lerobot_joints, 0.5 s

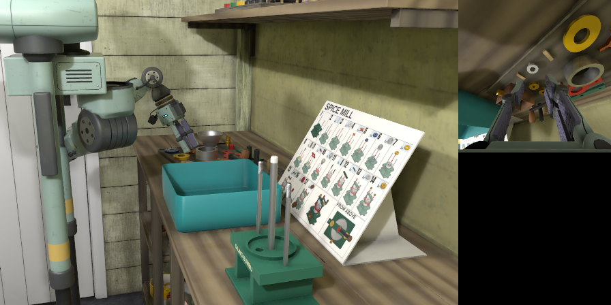R joints -119 68 62 124 -98 -99 33, 488 314 81, 43 -20 -88, 55 83 8, 39. Torso joints 597. Base. Camera 194 -1147 448, 28 93 -25, 96 -28 1
{"j1.pos": -119.5, "j2.pos": 68.2, "j3.pos": 62.4, "j4.pos": 123.5, "j5.pos": -97.7, "j6.pos": -98.7, "j7.pos": 32.6, "grip.pos": 32, "t1.pos": 597.0, "forward.pos": 0.0, "left.pos": 0.0, "turn_left.pos": 0.0}

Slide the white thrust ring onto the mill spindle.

{"j1.pos": -119.5, "j2.pos": 66.3, "j3.pos": 62.7, "j4.pos": 123.7, "j5.pos": -97.5, "j6.pos": -97.9, "j7.pos": 34.2, "grip.pos": 32, "t1.pos": 597.0, "forward.pos": 0.0, "left.pos": 0.0, "turn_left.pos": 0.0}
